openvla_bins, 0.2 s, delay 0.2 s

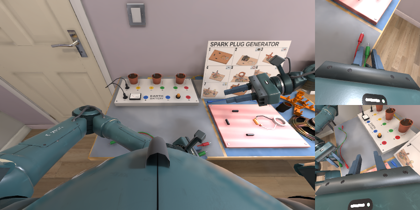R 278 -35 410, -80 20 56, 26 -73 63, 36. L 166 187 403, 70 24 67, 35 70 -62, 24. Base. Head 0 49. Camera 441, 0 -66 -75

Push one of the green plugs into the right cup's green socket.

128 128 128 128 128 128 84 128 128 128 128 128 128 0 128 128 128 128 128
